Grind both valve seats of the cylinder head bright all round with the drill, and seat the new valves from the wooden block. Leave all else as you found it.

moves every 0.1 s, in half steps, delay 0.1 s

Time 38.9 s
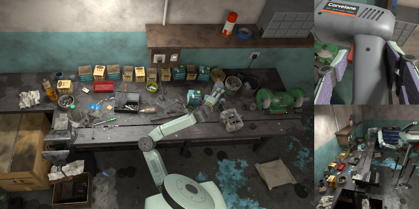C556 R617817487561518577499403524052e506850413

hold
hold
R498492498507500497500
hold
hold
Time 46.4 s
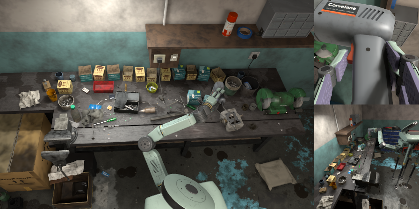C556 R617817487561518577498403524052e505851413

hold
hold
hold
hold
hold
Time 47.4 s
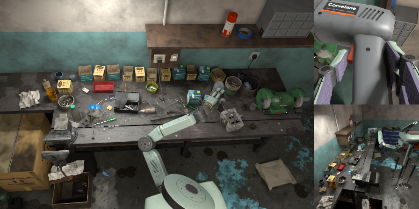C556 R617817487561518577498403524052e505851413

hold
hold
hold
hold
hold
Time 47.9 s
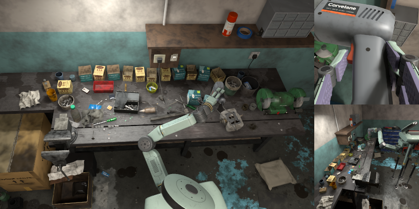C556 R617817487561518577498403524052e505851413

hold
hold
hold
hold
hold
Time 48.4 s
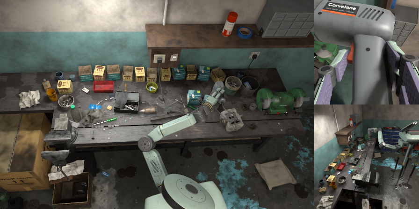C556 R617817487561518577498403524052e505851413

R510494497506498499500
R522500499506496499500
R546508501506494499500e545510527
R562516503504490499500e564516535
R585522502505488497500e591520543
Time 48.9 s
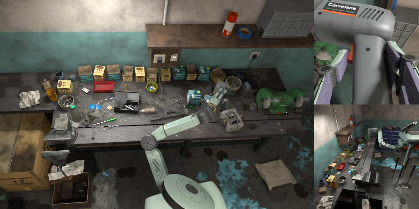C556 R625820488557518581498403523052e513851418

R594526503505486497500e601522541
R601530502504486499500e608516534
R596532504504486499500e602506523
R589534503504488499500e591502513
R585540502504490499500
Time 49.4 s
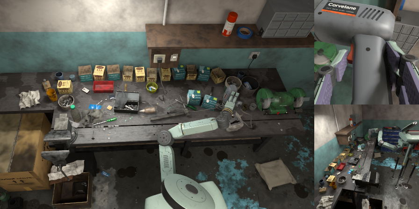C556 R649829490546518587495403523052e539854425

R581548501504492499500
R576552503506494499500
R566552503
R556550502504496501500e553516499
R538542499e536512499
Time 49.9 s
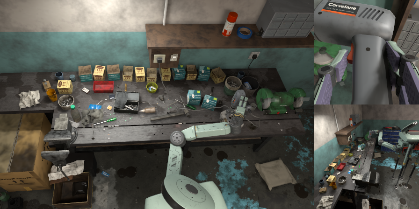C556 R668844492542518589493403523052e557860426

R523532497
R508520497
R500510498
hold
hold
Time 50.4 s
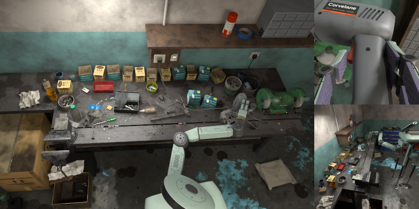C556 R671851492541518589493403523052e559862426

hold
hold
hold
hold
hold
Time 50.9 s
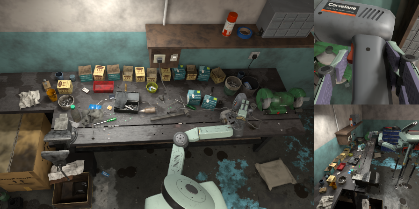C556 R671851492541518589493403523052e559862426

hold
R498492498506500501500
hold
hold
hold
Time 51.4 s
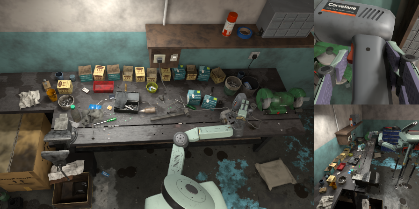C556 R671851492541519589494403523052e559862426

hold
hold
R498490498506500499500
hold
hold
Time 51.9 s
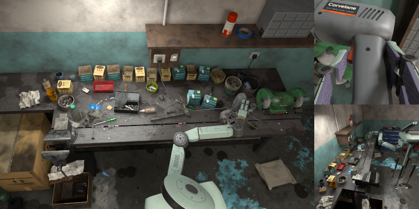C556 R671851492541518589494403523052e559862426

hold
hold
hold
hold
R501492496
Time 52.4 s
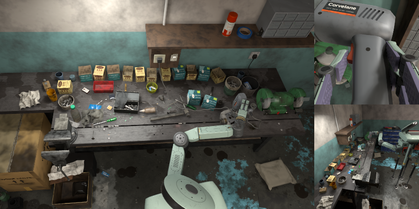C556 R671851492541518589494403523052e559862426

hold
hold
hold
hold
hold
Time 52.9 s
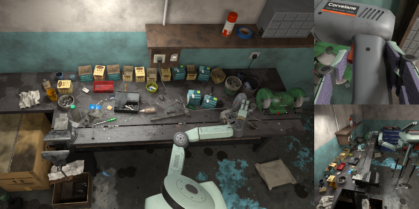C556 R672851492541518589494403523052e560862426

hold
hold
hold
hold
hold
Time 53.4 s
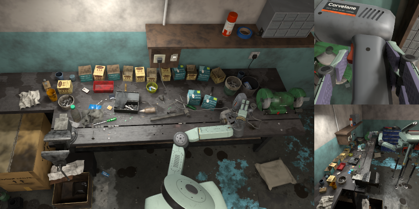C556 R672851492541518589494403523052e560862426

hold
hold
hold
hold
hold
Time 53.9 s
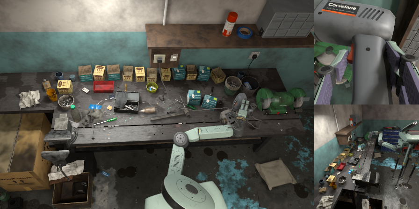C556 R672851492541518589494403523052e560862426

hold
hold
hold
hold
hold
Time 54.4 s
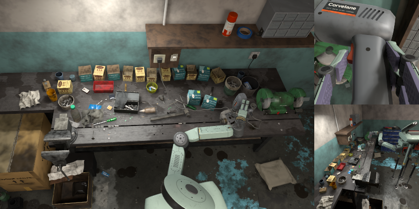C556 R672851492541518589494403523052e560862426

hold
hold
hold
hold
hold
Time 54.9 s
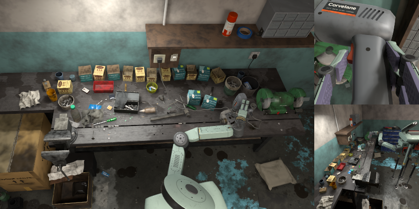C556 R672851492541518589494403523052e560862426

hold
hold
hold
hold
hold
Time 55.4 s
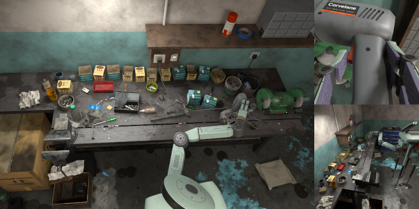C556 R672851492541518589494403523052e560862426

hold
hold
hold
hold
hold
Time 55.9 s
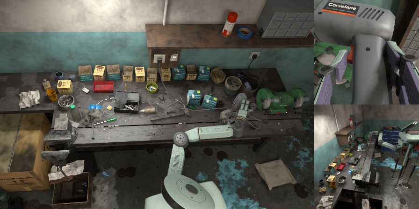C556 R672851492541518589494403523052e560862426

hold
hold
hold
hold
hold
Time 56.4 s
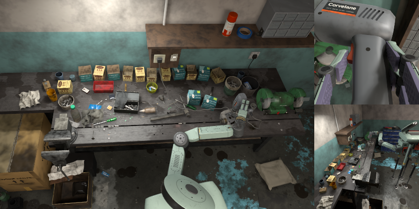C556 R672851492541518589494403523052e560862426

hold
hold
hold
hold
hold
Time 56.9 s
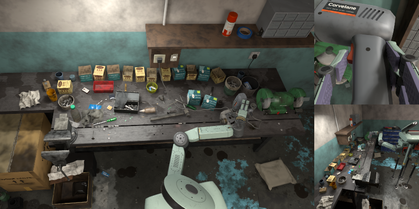C556 R672851492541518589494403523052e560862426

hold
hold
hold
hold
hold
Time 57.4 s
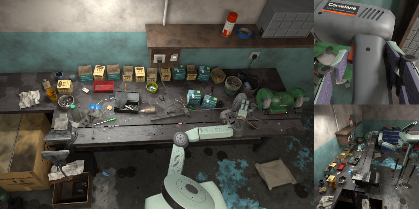C556 R672851492541518589494403523052e560862426

hold
hold
hold
hold
hold
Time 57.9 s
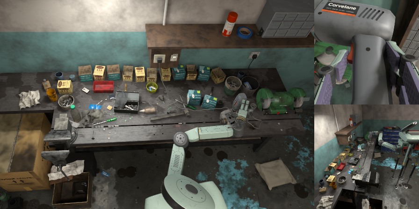C556 R672851492541518589494403523052e560862426

hold
hold
hold
hold
hold
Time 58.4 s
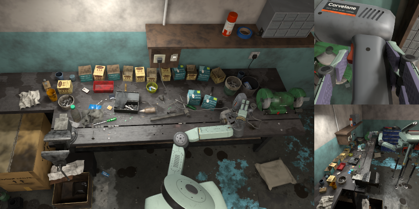C556 R672851492541518589494403523052e560862426

hold
hold
R498500498
R500508498
R502518498
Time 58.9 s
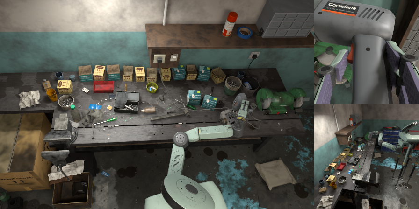C556 R672853492541518589494403523052e559863426

R503522496504500499500
R503524496
R500516498
R498510498
R499504496
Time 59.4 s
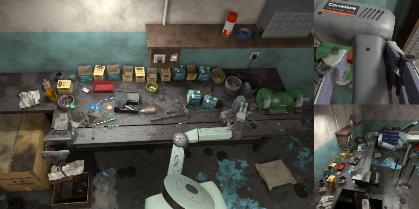C556 R672859492541519589494403523052e559867427

R502500498
R506498503
R503496505
R497492506
R493488505507500497500
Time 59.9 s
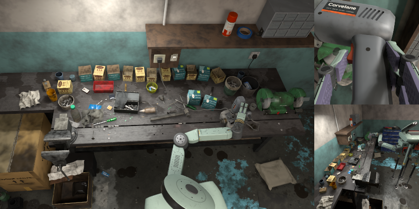C556 R673861493541519589494403523052e560868427

R489490505
R486492498
R485492494
R490492488
R494492487
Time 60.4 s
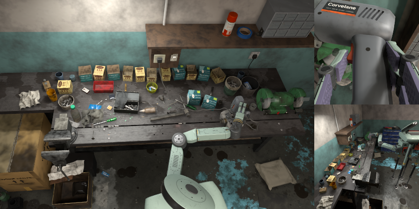C556 R670861493541518589492403523052e557869428

R498492484
R502492484
R506492487506498503500
R512492490
R513490494
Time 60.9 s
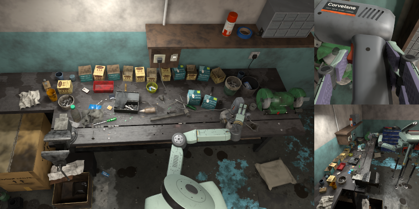C556 R672861490540517590493403521052e559869428

R512490498
R510490503
R509490505
R505490507
R501490508
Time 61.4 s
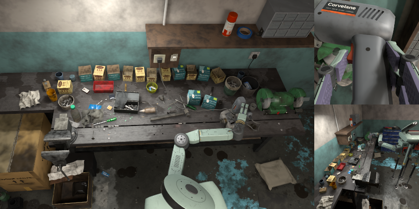C556 R674861492539518590495403522052e562869427

R495490509
R491490509
R487490506
R486490502
R486492498
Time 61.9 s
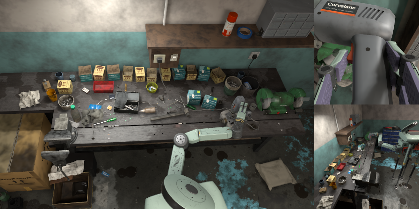C556 R672861494540519590494403524052e561869427

R490492497
R492492497
R495490495
R495492495
R494492497
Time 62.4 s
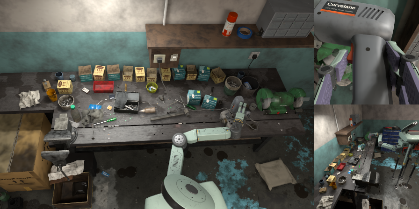C556 R671861493541518590493403523052e558870428

Re498490500
hold
hold
hold
hold
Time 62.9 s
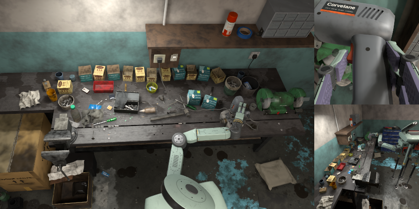C556 R671861493541518590493403523052e558869428

hold
hold
hold
hold
hold
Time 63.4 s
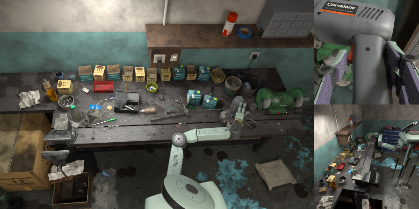C556 R670861493541518590493403523052e558869428

hold
hold
hold
hold
hold
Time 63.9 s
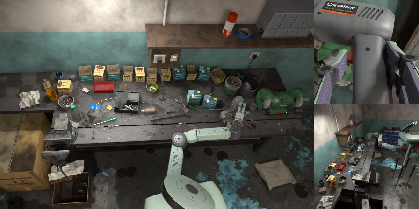C556 R670861493541518590493403523052e558869428

hold
hold
hold
hold
hold
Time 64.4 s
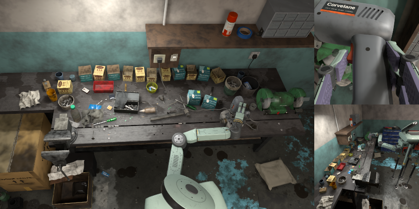C556 R670861493541518590493403523052e558869428

hold
hold
hold
hold
hold
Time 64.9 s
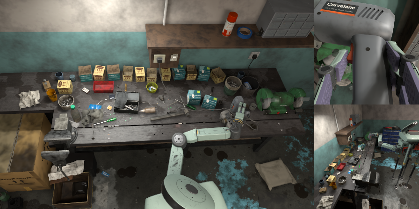C556 R670861493541518590493403523052e558869428

hold
hold
hold
hold
hold
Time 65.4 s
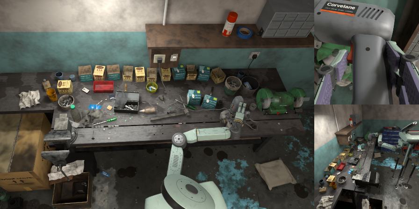C556 R670861493541518590493403523052e558869428

hold
hold
hold
hold
hold
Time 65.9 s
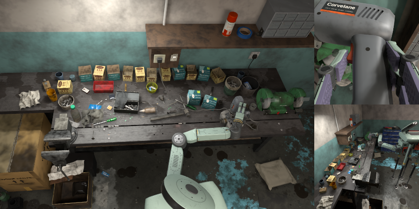C556 R670861493541518590493403523052e558869428

hold
hold
hold
hold
hold
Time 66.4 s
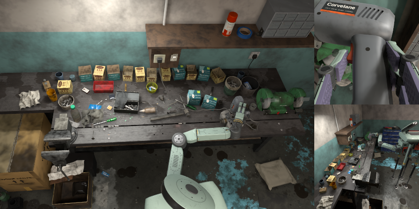C556 R670861493541518590493403523052e558869428

hold
hold
hold
hold
hold
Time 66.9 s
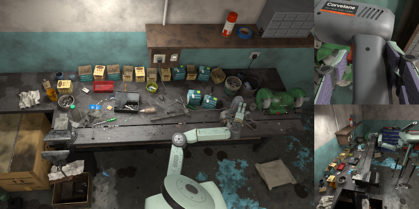C556 R670861493541518590493403523052e558869428

hold
R495484495
R491478493
R489478492506502501500
R491486491506502503500
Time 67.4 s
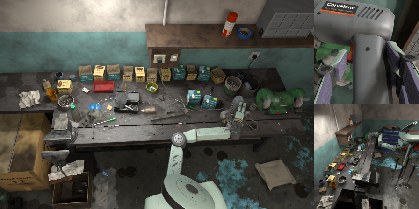C556 R669859492541518589492403523052e556868428

R493492491
R495494491
R497494492
R499494490503500505500
R501494490
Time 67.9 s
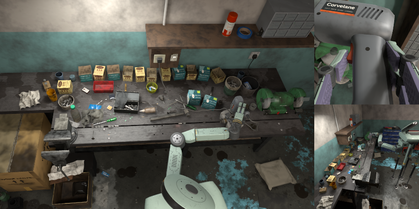C556 R669859491542516589492403522052e555868428

R501494490502502502500
R501494490
R501494490
R503494490502500502500
R505494493
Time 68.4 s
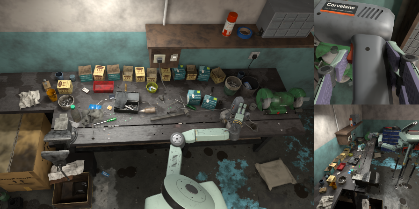C556 R670859489543516589493402521052e555869428

R507494493500502502500
R507494493
R505494493
R505494495500502500500
R507492497
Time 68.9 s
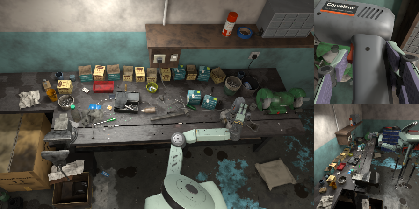C556 R671859489543516589495402520052e556868428

R507492497
R507492497
R507492497500502498500
R506492499
R506490499500504498500
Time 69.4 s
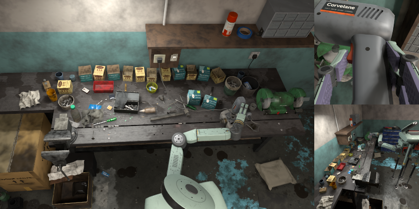C556 R672859490544517588495402521052e558868428

R506490499
R504490499
R504492501
R504490503
R502490502503504494500
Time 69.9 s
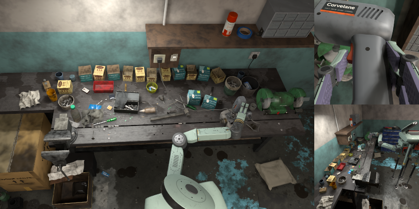C556 R673859491544518588497403522052e558868427

R500490502
R498492502
R499492504
R497492504
R497490504
